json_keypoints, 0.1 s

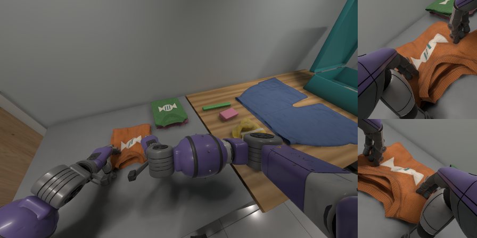R 438 62 802, 13 10 -99, 96 24 15, 80, tips 15 0 125, 21 95 125, 4 95 125, -13 95 121. L 422 199 800, 10 -8 -99, -99 3 -10, 79, tips 15 0 125, 21 -94 126, 4 -94 125, -12 -94 122. Base. Head -11 47. Camera 173 -16 1283, 67 -14 -73, -20 -98 0
{"right": {"points": [421.7, 49.8, 920.5, 389.7, 49.7, 794.4, 485.7, 73.9, 809.9], "thumb": [15.0, -0.5, 124.7], "index": [21.1, 94.5, 125.4], "middle": [4.2, 94.8, 125.3], "ring": [-12.6, 95.4, 121.3]}, "left": {"points": [410.4, 207.7, 919.1, 372.9, 200.1, 795.0, 471.6, 196.9, 805.0], "thumb": [14.8, 0.3, 124.5], "index": [21.3, -93.7, 125.6], "middle": [4.0, -94.2, 125.3], "ring": [-12.3, -94.3, 121.5]}, "base": [0.0, 0.0, 0.000], "head": [-0.199, 0.821]}

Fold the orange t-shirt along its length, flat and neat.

{"right": {"points": [423.4, 49.5, 920.6, 389.4, 49.8, 795.2, 485.4, 73.9, 809.0], "thumb": [15.2, -0.7, 124.7], "middle": [4.2, 94.4, 125.3], "ring": [-12.7, 95.8, 121.4]}, "left": {"points": [411.5, 207.5, 919.0, 373.1, 200.1, 795.2, 471.5, 196.9, 804.4], "thumb": [14.9, 0.0, 124.5], "index": [21.2, -93.1, 125.6], "middle": [4.3, -93.7, 125.4], "ring": [-12.5, -93.8, 121.5]}, "base": [0.1, 0.2, 0.000], "head": [-0.197, 0.821]}
